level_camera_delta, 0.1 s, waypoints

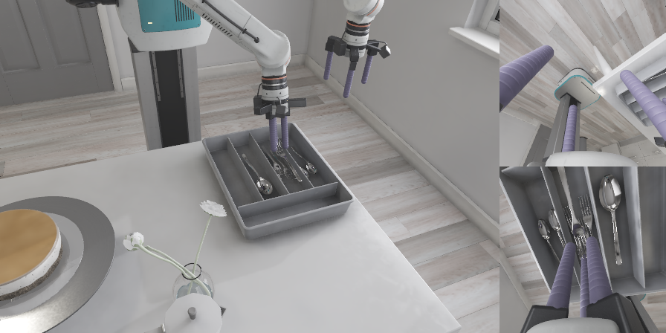R 96 626 835, 11 95 -29, -62 -16 -77, 22. L 306 551 1054, 0 100 0, -16 0 -99, 116. Camera 704, 2 64 76, 100 -3 0

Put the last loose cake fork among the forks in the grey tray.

R499539499501500500491 L499500500500500500500
